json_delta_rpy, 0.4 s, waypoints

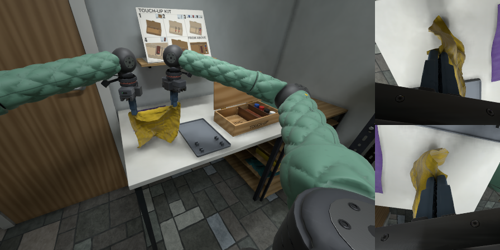R 720 -388 213, -1 4 -100, -97 -23 0, 2. L 754 -205 210, 0 0 -100, 82 -57 0, 2. Base. Head -35 32. Camera 137 -57 521, 69 -48 -54, -57 -82 0

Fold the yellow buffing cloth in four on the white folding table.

{"right": {"position": {"x": 48.7, "y": -3.2, "z": 47.6}, "rotation": {"roll": -2.0, "pitch": -0.4, "yaw": 1.0}, "grip": 0.00}, "left": {"position": {"x": 49.3, "y": 3.7, "z": 48.1}, "rotation": {"roll": -0.5, "pitch": -0.6, "yaw": 2.6}, "grip": 0.00}, "base": {"forward": 0.0, "left": -0.1, "turn_left": 0.0}, "head": {"pan": 0.1, "tilt": 0.0}}
